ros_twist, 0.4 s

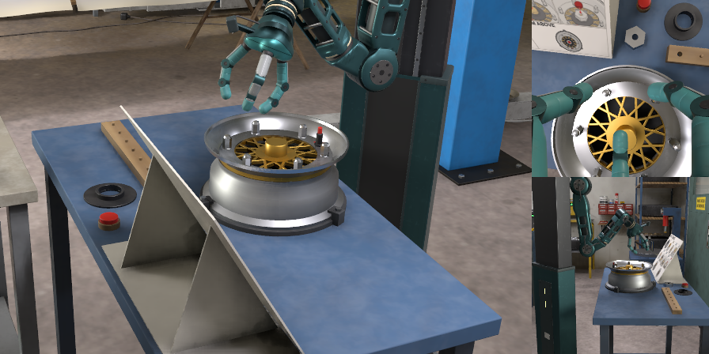R 366 -199 227, 34 -24 -91, -90 -36 -24, 67, tips 0 -42 152, 36 21 152, -36 21 152. Base. Camera 1812 284 813, -86 -26 -44, -31 95 4

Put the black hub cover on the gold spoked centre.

twist: {linear: {x: 0.038, y: -0.178, z: -0.052}, angular: {x: 0.17, y: -0.11, z: -0.74}}
gripper: {position: 0.067}
thumb: {thumb_x: 0.000, thumb_y: 0.000, thumb_z: 0.000}
index: {index_x: 0.000, index_y: 0.000, index_z: 0.000}
middle: {middle_x: 0.000, middle_y: 0.000, middle_z: 0.000}
cmd_vel: {linear: {x: 0.000, y: 0.000}, angular: {z: 0.000}}
